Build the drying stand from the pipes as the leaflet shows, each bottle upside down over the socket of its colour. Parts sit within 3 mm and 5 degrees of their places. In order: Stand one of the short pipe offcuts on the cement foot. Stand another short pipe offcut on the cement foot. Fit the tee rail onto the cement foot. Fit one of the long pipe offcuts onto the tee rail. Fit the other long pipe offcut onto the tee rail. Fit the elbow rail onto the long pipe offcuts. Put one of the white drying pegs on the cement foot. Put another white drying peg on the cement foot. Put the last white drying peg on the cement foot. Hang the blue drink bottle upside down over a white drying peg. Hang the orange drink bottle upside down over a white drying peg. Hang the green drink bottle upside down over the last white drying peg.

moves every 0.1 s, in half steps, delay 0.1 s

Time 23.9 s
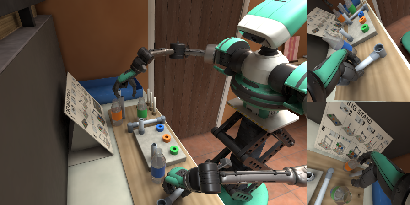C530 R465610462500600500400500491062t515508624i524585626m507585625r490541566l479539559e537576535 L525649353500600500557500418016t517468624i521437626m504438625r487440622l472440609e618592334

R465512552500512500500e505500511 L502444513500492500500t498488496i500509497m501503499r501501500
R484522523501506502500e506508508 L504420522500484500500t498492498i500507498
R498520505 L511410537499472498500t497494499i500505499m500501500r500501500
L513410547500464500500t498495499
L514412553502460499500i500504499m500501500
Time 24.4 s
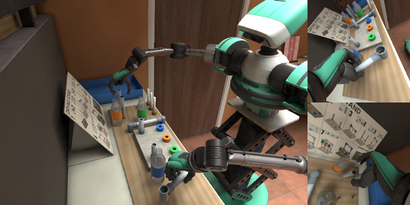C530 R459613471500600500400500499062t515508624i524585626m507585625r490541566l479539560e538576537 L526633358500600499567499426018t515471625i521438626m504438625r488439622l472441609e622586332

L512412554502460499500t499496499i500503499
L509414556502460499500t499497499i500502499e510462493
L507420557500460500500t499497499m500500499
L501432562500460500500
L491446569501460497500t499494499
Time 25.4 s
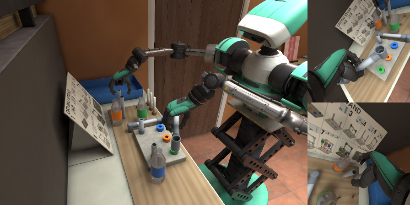C530 R459613471500600500400500499062t515508624i524585626m507585625r490541566l479539560e538576537 L521606391500600500599500486017t515470624i521438625m504438625r488439622l472441609e613573334

L432518566500458500500t500487496
L425526556500458500500t500488497
R500500500 L421532548500460500500t499489497i500508498
L423538543500462500500t499490497i500507498
L429538538501466502500t499490497i500506498m500503499
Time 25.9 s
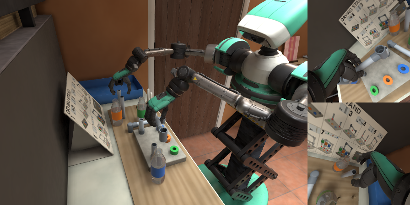C530 R459613471500600500400500499062t515508624i524585626m507585625r490541566l479539560e538577537 L504611405501600500598499519017t515470624i521438626m504438625r488439622l472441609e590572351

L454538524501476502500t499492498i500505498m500502499r500501500e463506553
L478532510
L494520501t499491498
Lt500488497i500506498m500503499r500502499
Lt500487496i500507498
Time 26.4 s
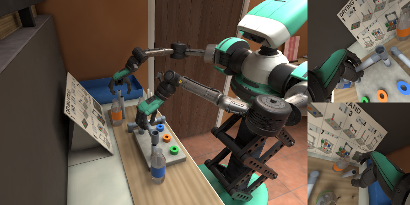C530 R459613471500600500400500499062t515508624i524585626m507585625r490541566l479539560e538576537 L494619410500600500594500535017t515471624i521438625m504438625r487439622l472441609e582574362

hold
hold
L502502499497504499500i499507498m500504499
L502508499495510498500
L502516499
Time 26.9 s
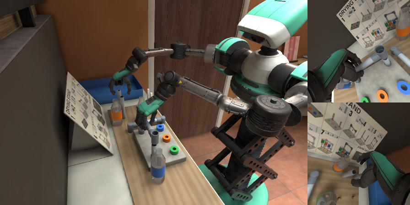C530 R459613471500600500400500499062t515508624i524585626m507585625r490541566l479539560e538576537 L494620410500600499594500533017t515470624i521438625m504438625r487439622l472441609e582574362

L502522499
L501520502
L500516500
L500514500t500489497
L502518499
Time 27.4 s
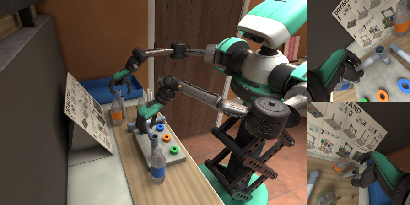C530 R459613471500600500400500499062t515508624i524585626m507585625r490541566l479539560e538576537 L494624410501600498595500531017t515470624i521438625m504438625r487439622l472441609e582577362

L503520501
L500518500
L500512500
L500504500
hold
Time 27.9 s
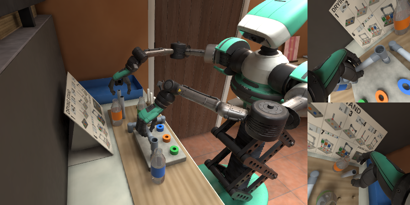C530 R459613471500600500400500499062t515508624i524585626m507585625r490541566l479539560e538576537 L494628410501600498595500530017t515470624i521438625m504438625r487439622l472441609e582579362

Lt500490497i500506498
hold
R500504500t500507500i500495500m500494500 Lt500495499i500503499m500502499r500501500
R502512499t500512500i500489500m500489500 Lt500499500i500499500m500499500r500499500
R503526501t500512500i500488500m500488500 L500498500t500501500l500499500
R503540501t500511500i500488500m500488500 L500496500t500501500i500498500m500498500r500498500l500498500
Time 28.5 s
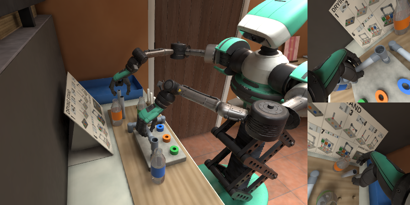C530 R459615471500600500400500499046t515516624i524577626m507577625r490541566l479539560e538577537 L494628410501600498595500531019t515472624i521437625m504438625r487438622l472441609e582579362

R503542501t500509500i500487500m500488500 L500488500t500502500i500498500m500498500r500497500l500497500
R503534501t500509500i500492500m500490500 L500478500t500502500i500497500m500497500r500497500l500496500
R500520500t500508500i500494500m500495500 L502458499501500502500t500508500i500491500m500490500r500489500l500490500
Rt500503499i500496499m500498499 L505434497504500503500t500513500i500486500m500486500r500488500l500482500e503468492
Rt502516495i499488497m499490496r500500498l500500498 L522426481511496510500t500517500i500483500m500483500r500484500l498479501
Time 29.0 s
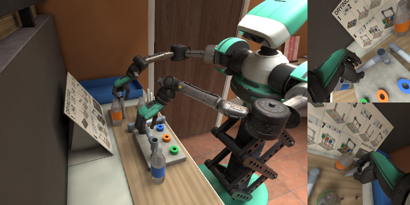C530 R459623471500600500400500499018t515530624i524563626m507563625r490541566l479539560e539580538 L494623410500600498595500531032t515477624i521430625m504430625r487430622l472433609e582577362

Rt503529488i497482494m499483493r500500497l501500497 L547438455526490521500t500516500i500484500m500484500r500485500l500483500
Rt504532485i497482493m499483492 L575458434537484531500t500510500r500488500l502491500
Rt503531486m499485493r500500497l501501497 L589470422546482536500
R502490499t503527489i498486494m499487494r500500497 L595484420548486537500l501498500e656536395
R503480501t502523492i498488496m499489496l500500498 L596498421550488536500l500498499e677532412
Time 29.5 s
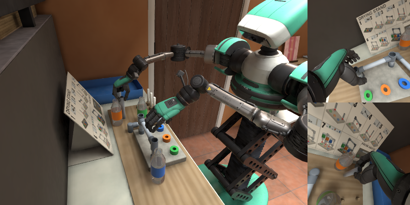C530 R459623471500600500400500499013t516532623i524559625m507560624r490540563l479539556e539580538 L506610400480596520591511540068t515495624i521412625m503412625r487412622l473412609e600578342

R504456498t501517495i498491497m499491497r500500497l500500498 L590512420550492536500
R506432493t501512497i498493498m500494498l500500498 L578526412552494535500
R510414475500498500500t500508497i498495498m500496498r500500497l500501498 L556538403553500532500
R522412454500494500500t500506498i499496499m500497499r500501497l500501498e486468476 L531550397556506529500l499496499
R528422442500490500500t500504499i499498499m500498499e484468470 L506554406551510523500
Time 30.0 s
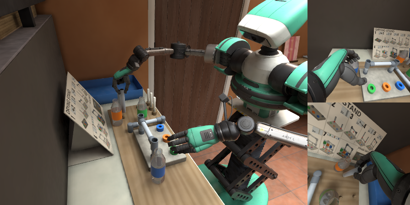C530 R461609468500600500400500498014t515530624i524559625m506560625r491540558l479540553e538577537 L526614378450565557583518553068t515495624i521412625m503412625r487412622l474413610e644583328

R526438448500492500500t501506498i499497499r499502499e487474473 L489548430542510518500
R521450455499494498500t501509498i499496499m500496499l500501500 L477538447533510513500
R521450457499494498500t501511497i499495498m500496498 L470536455530510512500e447486496
R529444444500492500500t501513497i499493498m500494498r500501499 L460550453536516510500e421504502
R538438427500490500500t501512497l500500499 L451570457543522506500
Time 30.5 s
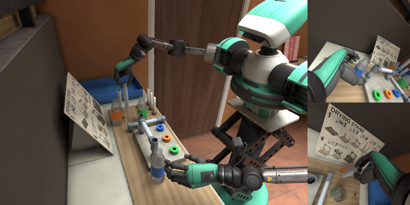C530 R467594456500600500400500491014t515530624i524560625m506560625r490542557l478542552e535570530 L522624362449535579586512550068t515495624i521412625m503412625r487412622l473409609e646580327

R545442412500488500500i499494498 L448560465541524503500
R548460406502488499500t500510497m499495497 L456554477533520500500
R551476403500488500500t500508498i499495499m499496498e488480437 L468534489521514499500
R553488402500488500500t500507498i499496499e490480432 L482520495513508498500
R555496401500488500500t501509498i499495499 L492508497506504499500
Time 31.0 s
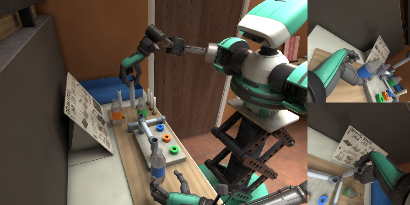C530 R479583433500600500402500481014t515530624i524560626m506560625r490543556l478541551e531565516 L512636356464510593593501536068t515495624i521412625m503412625r487412622l473409609e622588332

R556496398500488500500t501508498i499495498
R553500397500490500500
R551500398500490500500t500507498i499496498m501497499
R552498400498488501500t500508498e508486423
R553498402498488501500t500509498i499495499m500496499e512486423
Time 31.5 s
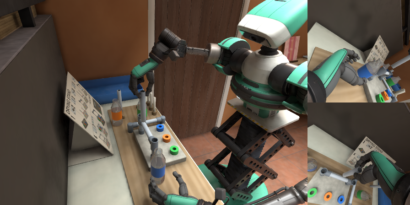C530 R493583408501600501404501472015t515530624i524560625m506560625r490543556l478541551e530563497 L511637356465508593594500535068t515495624i521412625m503412625r487412622l473409609e619590334

R551502407498490501500t501511497m500495498e516488426
R543508418500492500500i499494498
R528516447t501509498
R513522476t501507498i499496498m499496498
R503518496498498501500t501506499m499497499
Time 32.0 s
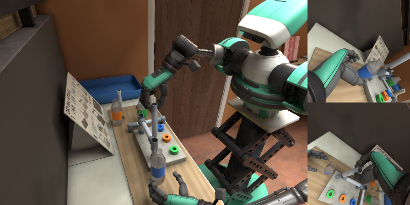C530 R503585389501600501406501465014t515530624i524559625m507560625r490543556l478541551e534560480 L511637356465508593594500535068t515495624i521412625m503412625r487412622l473409609e619590334

Ri500497499
Rt501510497i499495499m500496498
Rt501511497
Rt500510497i499494498m500495498
R500500500503500501500t500508498i499494498
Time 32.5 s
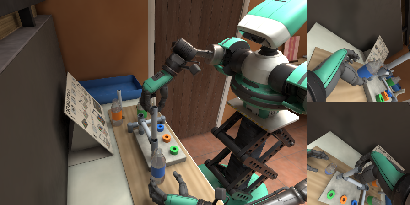C530 R503587389500600501407500464014t515531624i523560626m506560625r490543556l478541551e534562480 L511637356465509593594500535068t515495624i521412625m503412625r487412622l473409609e619590334

R503504501507500501500
R504508498507500501500i499495499m500496499
R504512498
R502514499t501508498
R501512502t500506499i500496499
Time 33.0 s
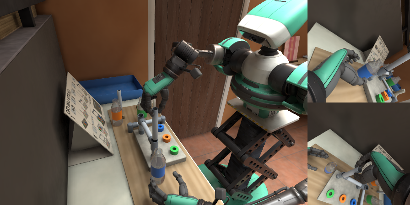C530 R504589388500600504407501464015t515530624i524559626m506560626r490543556l478541551e534562479 L511637356465508593594500535068t515495624i521412625m503412625r487412622l473409609e619590334

R499512503t500504499i500497499m500497499r500500501l501500501
R500516500t500503499m500498499r500499502l501499502
R500518500t500502499r500499503l501499503
R500516500r500499504l500499503
Rt501506499
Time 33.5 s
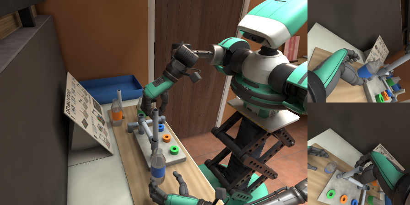C530 R503592389499600504407501464015t514529624i524559625m506559625r490542559l479540553e534564479 L511637356465509593594500535068t515495624i521412625m503412625r487412622l473409609e619590334

Rt501510498i499496499m500497499r500500501
Rt502513497i499495499m500496499r500501498l500501498
Rt501511498
R500496500t501508498i499495498m500497499r500501497
R500492500t501505499i499496498l501500499
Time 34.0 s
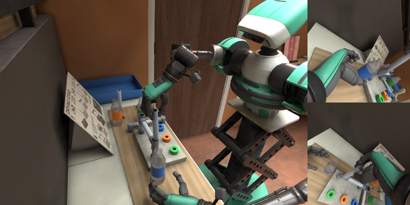C530 R503592389500600504407501464014t515530624i524559626m506560626r490543559l478541553e534564479 L511637356465509593594500535068t515495624i521412625m503412625r487412622l473409609e619590334

R500484500t501504499m500497499r500500499
R500484500t501503499i499497499m500498499r500499501l501500501
Rt500502499r500499502l500499502
Ri499498500r500499503l500499503
Rt501507499i499497499m500498499
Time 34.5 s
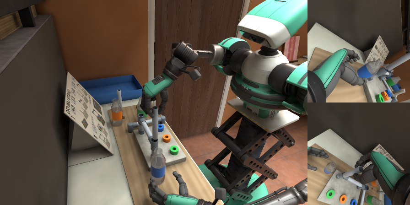C530 R503590389500600504407501464016t515528624i524559625m506559625r490542559l479540554e534563479 L511637356465509593594500535068t515495624i521412625m503412625r487412622l473409609e619590334

Rt501510498i499496499m500497499r499500500l501500500
Rt501510498r500501498l500501498
Rt501508498
Rt501506499m500498499r500501498l500501498
Rt500504499i500497499l501500500
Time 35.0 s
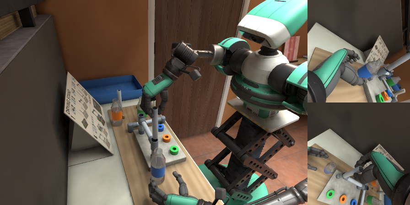C530 R503590389500600504407501464015t515530624i524559626m507560625r490542559l478541553e534563479 L511637356465509593594500535068t515495624i521412625m503412625r487412622l473409609e619590334

R501500502498500501500t500502499m500499499r500499501l501499501
R501502502496500502500r500499503l500499502
R502504504493500503500t500503500m500499500r500499503l500499503
R503504505494498505500t501506499m500498500
R503506505494500505500t501511498i499496499m500496499r500500499l501500500
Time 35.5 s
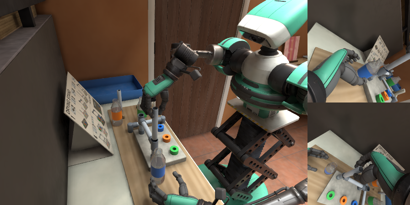C530 R503591389498600501407498464016t515528624i524559625m507560625r490541561l478540555e533564480 L511637356465509593594500535068t515495624i521412625m503412625r487412622l473409609e619590334

R501506502t501508498m500497499r500500497l501501498
R500508500t501505499i499497499m500498499
R500510500t501503499r500500499l500501499
R501512502i499497499r500500501
R501516502t500503499i499498499m500499499r500500502l500499502
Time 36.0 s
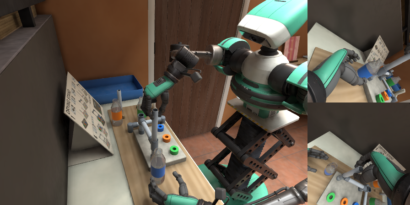C530 R503593389496600499407496464016t515529624i524559626m507560625r490542559l479541554e533565483 L511637356465509593594500535068t515495624i521412625m503412625r487412622l473409609e619590334

R501516502m500499500r500499503
R502514499t500505499i500498499
Rt501509498i500496499m500497499r499500500
Rt501512497m499496498r500501498l500501498
R500504500r500500497l501501498
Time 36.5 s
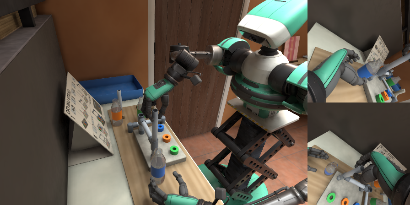C530 R503595389496600499407496464015t515529624i524559625m507560625r490541561l479540556e532567483 L511637356465509593594500535068t515495624i521412625m503412625r487412622l473409609e619590334

Rt501508498m500497499r500500498l500500498
R500502500t501503500i499498500m500498500r499500500l500500501
Rt500499500i500500499m501500500r500500502
R500500500t500498500i500501500m500501500l500500502
R500496500t500498500i500502500m500502500r500500501
R501488502t500498500i500503500m500503500e501488502
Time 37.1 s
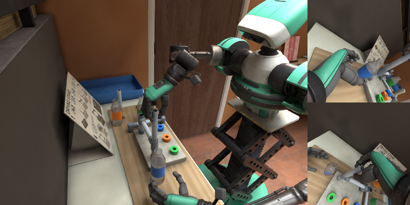C530 R503595389496600499407496464017t515528624i524560625m507561626r490541561l478540555e532567483 L511637356465509593594500535068t515495624i521412625m503412625r487412622l473409609e619590334

R503476501t500496500i500505500m500505500
R500456500t500491500i500512500m500512500r500500502l500500501
R502436499t500486500i500516500m500516500l501499503
R521444508t500483500i500518500m500518500r500500502
R547470515t500488500i500513500r500500502l501499503
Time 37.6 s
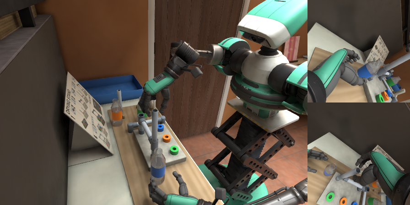C530 R503587389496600499407496464039t515519624i524572625m507573626r490541562l478540557e533562482 L511637356465509593594500535068t515495624i521412625m503412625r487412622l473409609e619590334

R552494517t500495500r500500502
R540500514r500500502
R521510508e498500510
R508520503r500499501e498502505
R500526500
